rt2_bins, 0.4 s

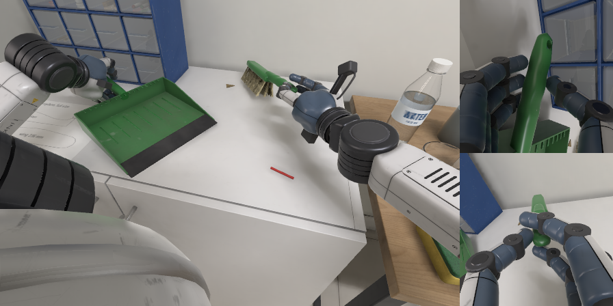R 662 406 881, 27 96 -9, 92 -29 -28, 16, tips 0 -12 145, 23 -8 141, 0 21 146, -23 1 146. L 320 728 840, 39 73 -56, 60 27 76, 21, tips 0 20 144, 23 -18 146, 0 -19 146, -23 -12 146. Camera 308 71 1129, 36 63 -69, 86 -50 0

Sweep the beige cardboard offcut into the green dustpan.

0 118 130 128 130 126 133 253 128 128 128 128 128 128 128 128 128 128 128 128 128 128 128 128 128 128 241 128 128 128 128 128 128 128 128 128 128 128 128
